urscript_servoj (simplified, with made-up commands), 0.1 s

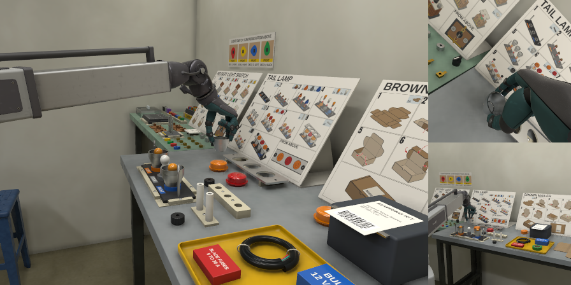R joints -37 96 290 -8 -59 14, 757 527 66, 1 1 -100, 91 42 1, 46, tips 15 15 122, 24 76 123, 6 77 123, -8 28 65, -17 31 57. Torso joints 510. Base. Camera 638 -459 282, 10 97 -23, 100 -9 3
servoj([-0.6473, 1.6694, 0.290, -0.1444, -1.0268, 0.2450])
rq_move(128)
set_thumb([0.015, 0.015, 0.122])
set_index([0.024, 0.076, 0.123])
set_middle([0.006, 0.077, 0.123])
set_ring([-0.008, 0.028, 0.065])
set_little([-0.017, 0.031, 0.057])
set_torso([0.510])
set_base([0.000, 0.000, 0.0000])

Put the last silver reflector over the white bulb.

servoj([-0.6418, 1.7011, 0.253, -0.1918, -1.0706, 0.3211])
rq_move(169)
set_thumb([0.016, 0.028, 0.120])
set_index([0.023, 0.069, 0.122])
set_middle([0.006, 0.071, 0.121])
set_ring([-0.008, 0.029, 0.064])
set_little([-0.016, 0.031, 0.058])
set_base([0.000, 0.000, 0.0002])
